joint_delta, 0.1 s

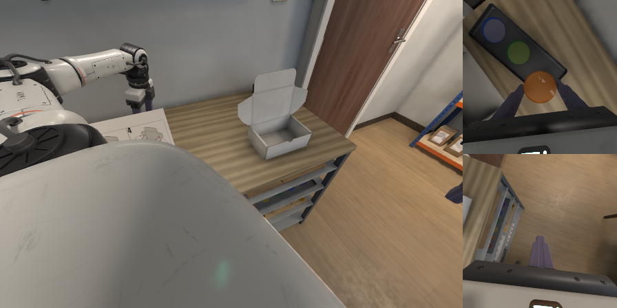R joints 116 9 -114 70 -70 74 56, 580 -38 1061, 23 0 -97, 0 -100 0, 0. L joints 95 105 -101 70 -99 87 108, 183 762 921, -15 11 -98, 62 79 -1, 85. Torso joints 393. Base. Head 54 46. Camera 117 66 1363, 40 57 -72, 81 -58 0

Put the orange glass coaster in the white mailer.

R500500500500500500500501 L497524582615485586510488 B500500500
